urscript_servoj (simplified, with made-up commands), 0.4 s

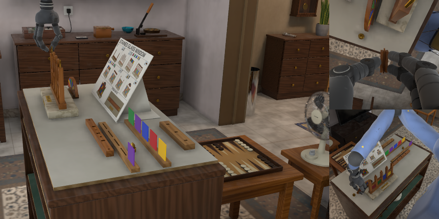R joints 118 -1 -105 109 -66 21 4, 557 222 224, -1 0 -100, -95 -30 1, 12, tips 0 -18 176, 15 16 178, -15 17 178. Torso joints 687. Base. Camera 349 -1748 610, 36 87 -34, 93 -37 4
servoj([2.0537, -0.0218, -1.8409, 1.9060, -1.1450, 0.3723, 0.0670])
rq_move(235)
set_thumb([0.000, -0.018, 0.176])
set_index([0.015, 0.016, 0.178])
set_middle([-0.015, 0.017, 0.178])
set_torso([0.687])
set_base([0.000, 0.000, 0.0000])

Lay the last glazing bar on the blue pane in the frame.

servoj([2.1369, 0.0590, -1.7516, 1.9525, -1.2130, 0.4796, 0.1567])
rq_move(255)
set_thumb([0.000, -0.010, 0.174])
set_index([0.015, 0.011, 0.177])
set_middle([-0.015, 0.013, 0.176])
set_base([0.000, 0.000, 0.0001])
